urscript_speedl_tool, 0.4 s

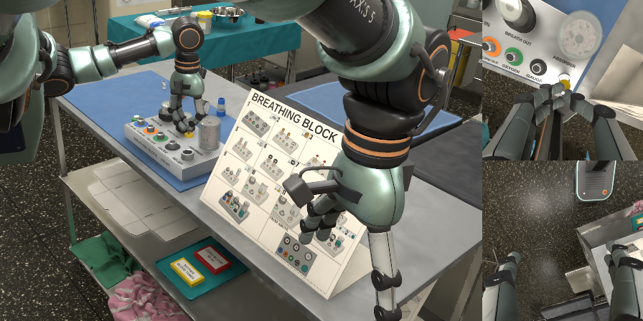R 133 373 407, 0 100 0, -34 0 94, 126, tips 0 -75 146, 12 74 147, -12 74 147. L -103 590 1163, 0 100 0, 88 0 -48, 0, tips 0 8 145, 12 -6 147, -12 -3 145. Base. Camera 736, 3 51 86, 100 -6 0

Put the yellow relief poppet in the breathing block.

speedl(in_tool([0.000, 0.000, 0.000, 0.00, 0.00, 0.00]), a=5) # right
rq_move(0) # right
set_thumb([0.000, 0.000, 0.000]) # right
set_index([0.000, 0.000, 0.000]) # right
set_middle([0.000, 0.000, 0.000]) # right
speedl(in_tool([-0.022, 0.011, 0.068, 0.00, 0.00, 0.00]), a=5) # left
rq_move(255) # left
set_thumb([0.000, 0.000, 0.000]) # left
set_index([0.000, 0.000, 0.000]) # left
set_middle([0.000, 0.000, 0.000]) # left
set_base([0.000, 0.000, 0.000])
